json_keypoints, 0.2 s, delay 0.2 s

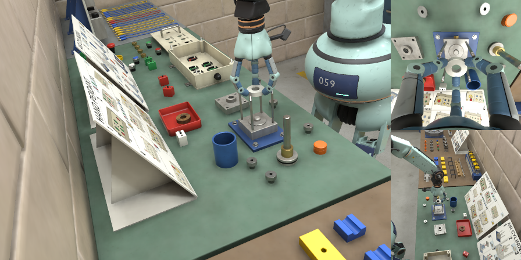R 434 -40 137, 0 0 -100, 80 59 0, 39, tips 0 -27 146, 24 14 146, -24 14 146. Base. Camera 1046 455 546, -52 -65 -55, -71 69 -15
{"arm": {"points": [434.2, -39.8, 256.9, 410.0, -57.3, 137.0, 457.3, -22.4, 136.8], "thumb": [0.0, -26.8, 146.4], "index": [24.4, 13.6, 146.5], "middle": [-23.6, 14.1, 146.3]}, "base": [0.0, 0.0, 0.000]}

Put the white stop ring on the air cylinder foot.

{"arm": {"points": [434.2, -39.3, 195.8, 416.3, -52.3, 75.9, 451.3, -26.5, 75.8], "thumb": [0.0, -18.3, 143.4], "index": [13.2, 7.3, 142.0], "middle": [-13.2, 7.6, 142.3]}, "base": [0.0, -0.1, 0.000]}
